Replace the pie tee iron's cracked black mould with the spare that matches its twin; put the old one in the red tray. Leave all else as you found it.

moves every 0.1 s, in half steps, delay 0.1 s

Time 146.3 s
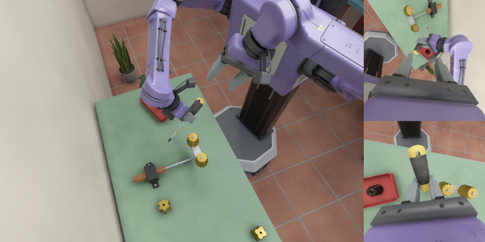C559 R506676361541590513564482425027e491603434 L526617352456590506412456516056e621594312

R480548507485466527500
R480548507485466525500
R480548507483468525500
R480546507485470525500e494500508
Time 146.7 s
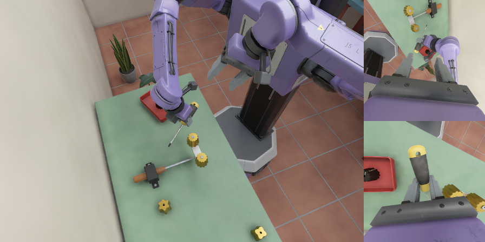C559 R502685362525596512579487440027e492602434 L526617352456590506412456516056e621594312

R484540505487474523500
R488536503489478519500
R490532503491482515500 L500498500
R494530502495486510500
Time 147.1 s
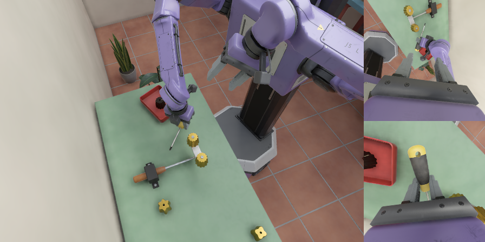C559 R499694363507600505591496459027e491602435 L526617352456590506412456516056e621594312

R496530502496490506500
R496530502
R498530502498498502500
R498530500
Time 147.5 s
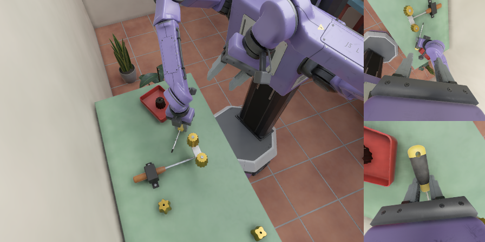C559 R498700364502600503594499466027e491603435 L526617352456590506412456516056e621594312

R500530500
R500526500
hold
hold
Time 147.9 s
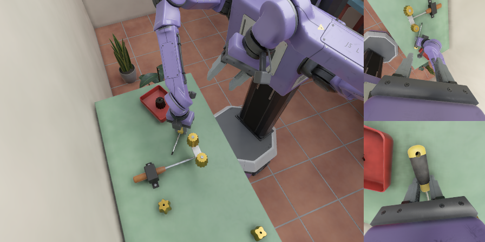C559 R498705364501600502594500466027e491605433 L526617352456590506412456516056e621594312

hold
hold
hold
R500504500500500500537
hold
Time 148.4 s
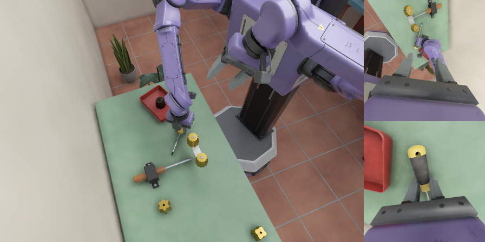C559 R498705364501600502594500466027e491606433 L526617352456590506412456516056e621594312

hold
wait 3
R500500500
R500482500e496494508
R498456500e497482516 Le496504496
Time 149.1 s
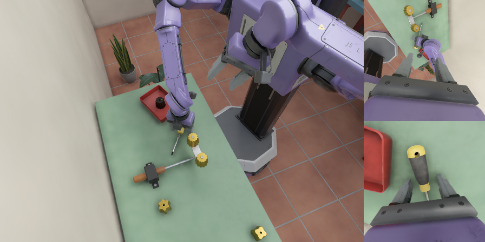C559 R498705364501600502594500466064e491605433 L526617352456590506412456516056e621594312

R498424500e501466524
R500406502e508454528
R502396502e512452529
R502400500e512456527
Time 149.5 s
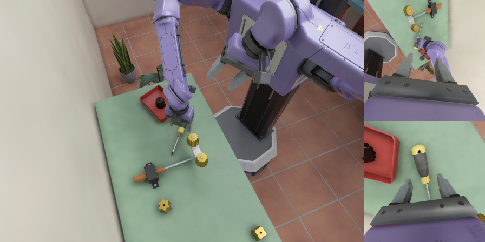C559 R497696363501600502594500466064e491600437 L526617352456590506412456516056e620595311

R500416500e511466521
R500436500e509474516
R500464500
R500484500
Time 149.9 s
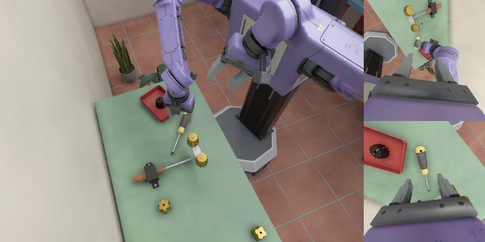C559 R498678364501600502594500466064e493593441 L526617352456590506412456516056e620595311

hold
hold
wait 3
R500502500
hold
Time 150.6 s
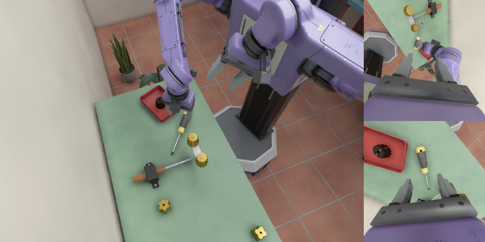C559 R498676364501600502594500466064e493592441 L526617352456590506412456516056e620595311

hold
hold
hold
hold
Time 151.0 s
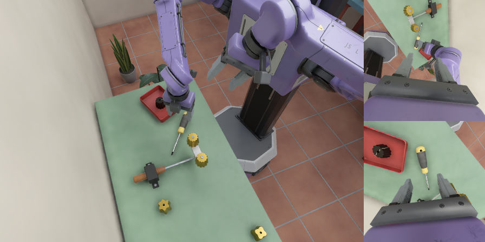C559 R498676364501600502594500466064e493592441 L526617352456590506412456516056e620595311

hold
hold
hold
hold
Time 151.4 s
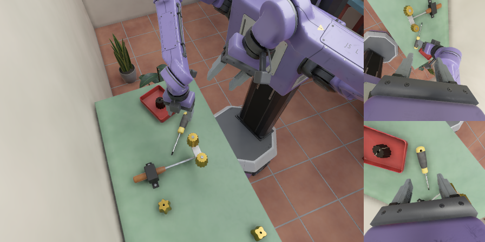C559 R498676364501600502594500466064e493592441 L526617352456590506412456516056e620595311

hold
hold
hold
hold
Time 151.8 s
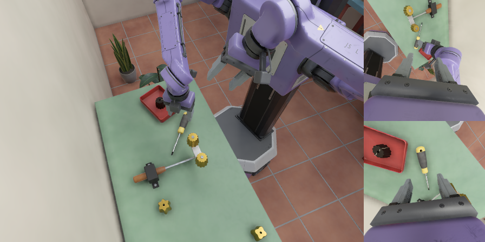C559 R498676364501600502594500466064e493592441 L526617352456590506412456516056e620595311

done
